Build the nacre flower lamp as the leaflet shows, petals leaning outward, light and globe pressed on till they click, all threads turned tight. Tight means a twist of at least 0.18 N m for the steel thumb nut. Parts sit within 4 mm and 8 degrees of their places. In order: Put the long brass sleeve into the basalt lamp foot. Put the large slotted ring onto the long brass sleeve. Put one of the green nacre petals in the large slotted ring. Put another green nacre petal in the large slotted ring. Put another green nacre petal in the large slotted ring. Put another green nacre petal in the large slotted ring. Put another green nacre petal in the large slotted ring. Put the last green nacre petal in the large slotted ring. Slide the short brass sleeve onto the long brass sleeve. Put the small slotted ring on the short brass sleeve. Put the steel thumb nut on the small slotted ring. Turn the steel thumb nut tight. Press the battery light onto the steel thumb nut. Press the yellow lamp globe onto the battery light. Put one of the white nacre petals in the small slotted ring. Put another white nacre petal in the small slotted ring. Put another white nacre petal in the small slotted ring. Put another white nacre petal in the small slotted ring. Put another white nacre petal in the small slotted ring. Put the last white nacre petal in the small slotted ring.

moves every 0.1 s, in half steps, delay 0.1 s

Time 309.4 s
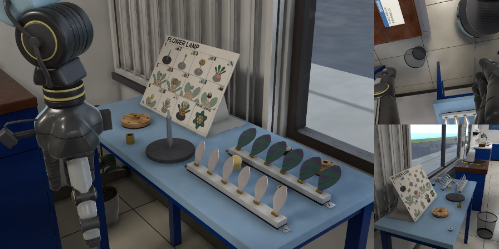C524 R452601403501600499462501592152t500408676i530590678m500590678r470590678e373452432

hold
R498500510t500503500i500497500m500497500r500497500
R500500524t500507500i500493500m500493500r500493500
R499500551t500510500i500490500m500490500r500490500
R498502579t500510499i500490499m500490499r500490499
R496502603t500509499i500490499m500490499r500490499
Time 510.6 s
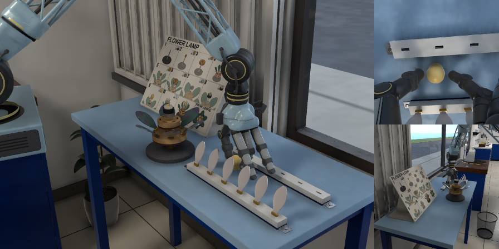C524 R531652534500600500548500412048t500463675i530623658m500534677r470623658e455497550

hold
hold
Rt500501501i500502498m500498500
Rt500504501m500494500
Rt500505500
Rt500506500m500494500
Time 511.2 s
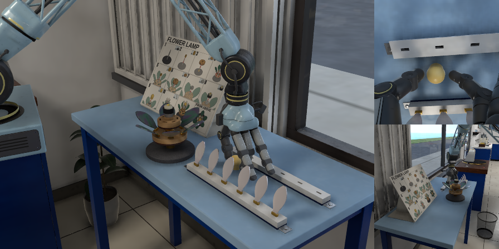C524 R531652534500600500548500412047t500464676i530622659m500534678r470623659e455497550

Rt500506500m500494500
Rt500506500m500494500
Rt500506500m500494500
Rt500503499i500502498m500495498r500501499
R500502500t500508497i500499501m500487495r500498502
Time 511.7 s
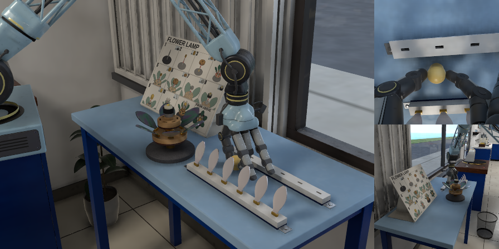C524 R531652534500600500548500412034t500470677i530622659m500527679r470623659e455497550

Rt500513495i500495504m500479492r500494505
Rt500514495i500492506r500491507
Ri500491507m500479493r500491507
Ri500492506r500494504
Ri500492505r500497502
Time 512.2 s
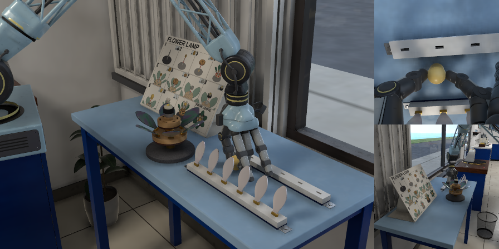C524 R531652534500600500548500412031t500471676i530613666m500526678r470610669e456497550

hold
Ri500495503
R500498500i500493504
R500492500
R500482502
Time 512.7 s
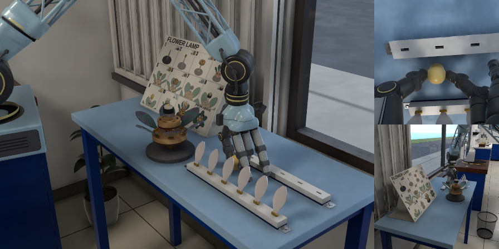C524 R531652534500600500548500412031t500471676i530603673m500526678r470606672e456497550

R501460504500496500500i500497501r500502499
R502438511500492500500e468472509
R497418520500490500500i500497501
R487408530500486502500i500496501
R469404539500484502500
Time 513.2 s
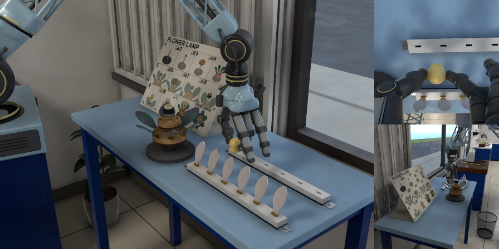C524 R530636537501600500554500416031t500471676i530598675m500526678r470607671e448490551

R453406549500484500500
R436414554500482500500
R426422552500482502500
R416432550500484502500
R408440549500484502500
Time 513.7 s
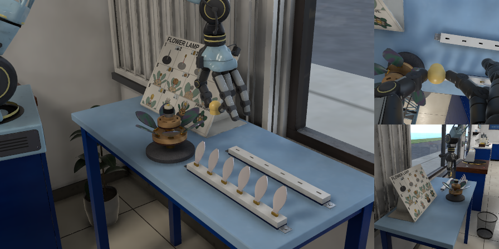C524 R515613550501600501566500425031t500471676i530595676m500526678r470608671e425474550

R401452545500482502500
R400468539500484502500
R408490528499486504500
R420508516499488504500
R444520506
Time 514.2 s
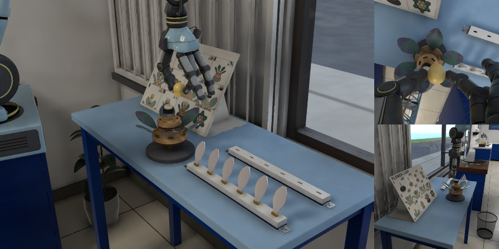C524 R489604561501600500576500436031t500471676i530595676m500526678r470608671e402462542

R465524500500498502500
R484520499
R494512499
hold
hold
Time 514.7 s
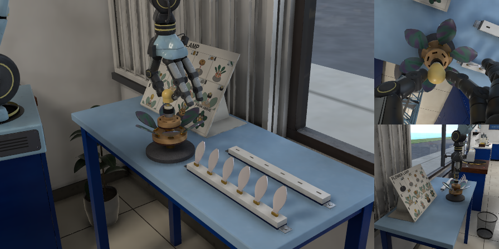C524 R482609561500600500578500437031t500471676i530595676m500526678r470608671e400461541

hold
R500504500t500520493i500502500m500469488r500501499
R500510500t500524491i500501500m500464484
R502514500500500502500t500525490m500463483r500499500
R500514498i500499501r500496502
R500514498502500502500r500495503
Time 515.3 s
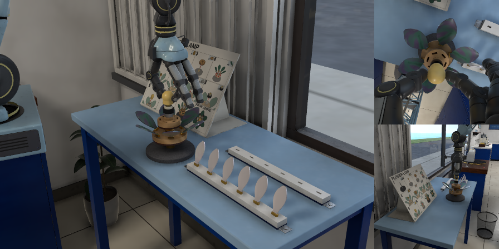C524 R482611561499600500578501437030t500472676i530596676m500525678r470608670e401462542

R500512500i500499500r500494503
R500512500
R500512500
R500510500r500496502
R500512500
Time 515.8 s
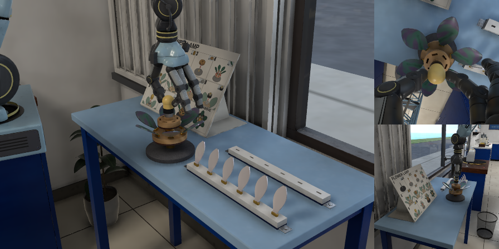C524 R482614561498600501578502437030t500472675i530594676m500526677r470600674e404463543

R500516500
R500518498t500524491m500464484r500497501
R500512498
R500506498
R502502498
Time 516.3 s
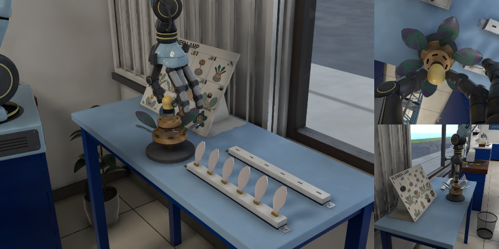C524 R482614561498600501578502437030t500471675i530595676m500525677r470595676e404463544

R502498498
hold
R500500500
hold
hold
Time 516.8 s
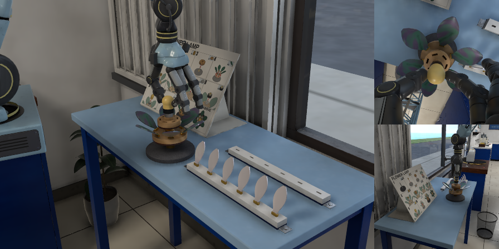C524 R482614561498600501578502437030t500471675i530595676m500525677r470595676e404463543

Rt500519493m500472489
Rt500507498m500490497
Rt500499500m500500501
Rm500501500
Rt500499500
R500500500m500500499
Rt500497500m500502500
Rt500493500i500510495m500507500r500510495
Rt500489500i500517491m500511500r500519490
Rt500493500i500517490m500508500r500520488
Rt500497500i500516490r500515490
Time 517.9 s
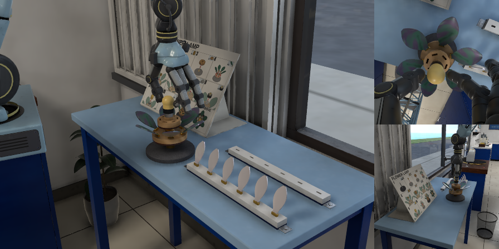C524 R482614561498600501578502437047t500463676i530603672m500533678r470605672e404463543

Ri500513491r500510491
Ri500510492r500510491
R500498500i500506495r500508493
R500492500r500508493
R500478500r500505496
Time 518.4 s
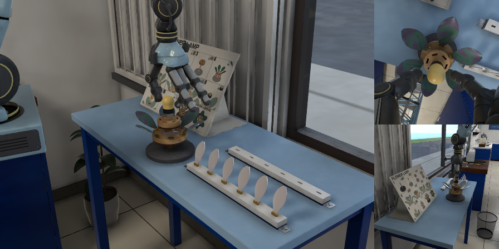C524 R482614561498600501578502437054t500460676i530623659m500537678r470619662e403463543

R500466500r500503497
R500466500
R500474500
R500484500
hold
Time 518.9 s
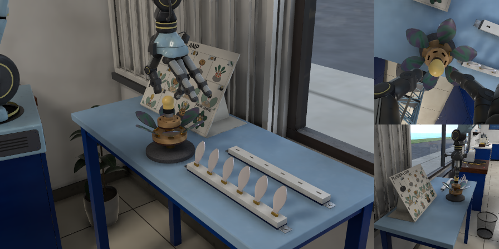C524 R482607561499600501578502437054t500460676i530625657m500537678r470624657e399461540

hold
hold
R497496491500490502500t500503500m500497500
R496492479501480504500t500505500m500496500
R499492459503464507500
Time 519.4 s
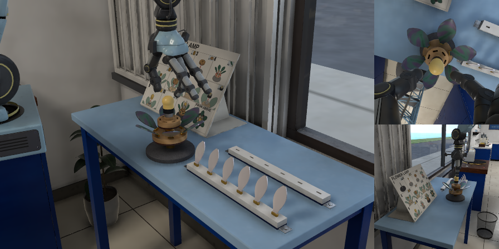C524 R482606560498600501580502439053t500461676i530625657m500537678r470625657e399460539

R506498442503448509500t500505500m500496500
R521510437502440511500t500502500
R535522437500440510500t500500501m500501500
R549534440498436512500t500502500m500498500
R557540441496432511500t500506499i500499501m500492499r500498502
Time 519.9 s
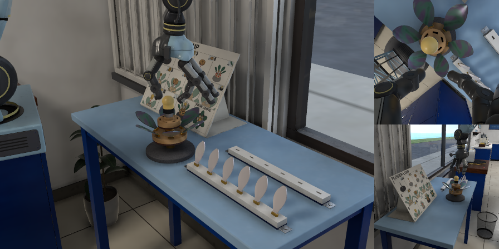C524 R486607546490599499598510483043t500465676i530625657m500532678r470625657e406462536

R562548450496430511500t500501500m500501501r500500501e585540525
R562552460494430509500i500500499m500501501
R553556477495438507500t500499501m500502501r500501499
R544556490493450505500i500502498
R531544497496466501500i500503497
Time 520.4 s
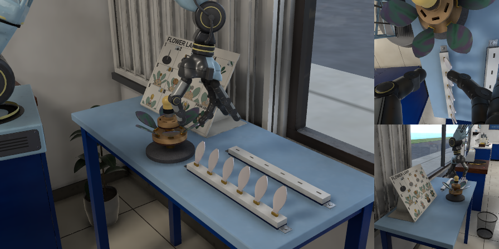C524 R501620533484598486587521544041t500467676i530622660m500531678r470624658e429473542

R515528505498482500500i500503497
R506514503498492498500i500505496
Ri500503497
Ri500505496
hold
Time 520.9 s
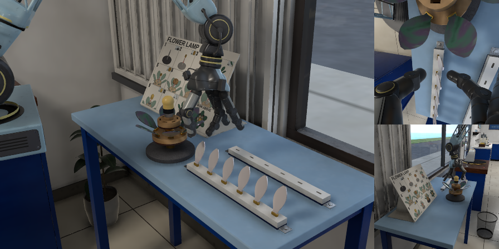C524 R506628533485597481578523558040t500467676i530622660m500531678r470623659e435478545

Rt500506500i500503497m500502500
Rt500517498i500490508r500494505
Rt500517498i500487510r500487510
Rt500517497i500487510r500491507
Rt500517496i500486509r500487509
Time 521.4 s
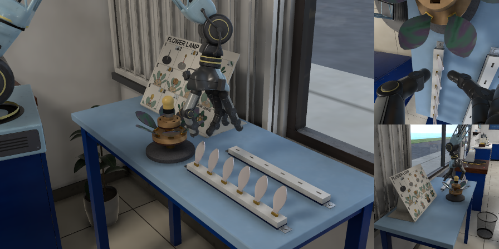C524 R506627533486597481578523558030t500479675i530617664m500532678r470616665e435478545

Ri500486508r500493504
Ri500486508r500495503
Ri500485507
Ri500485506r500503498
Ri500489504
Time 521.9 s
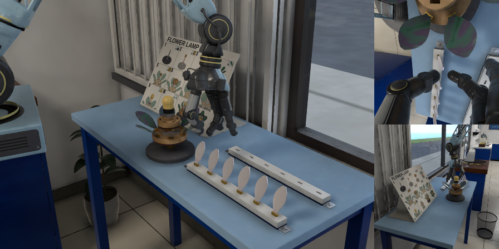C524 R506627533486597481578523558014t500495672i530596676m500532678r470599676e435478545

Ri500491503
Ri500492502
Rr500505497
Ri500494501
R500504500i500494501
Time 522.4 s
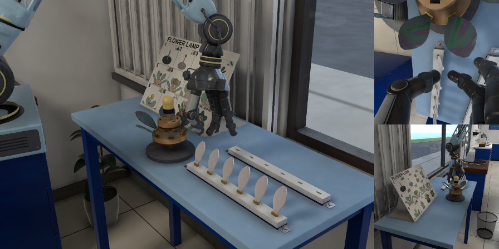C524 R506627533486597481578523558013t500496672i530580681m500532678r470598676e435478545

R498512500
R498522498i500495500
R497532495i500496500
R495536493i500496500
R495532493500502500500i500495500
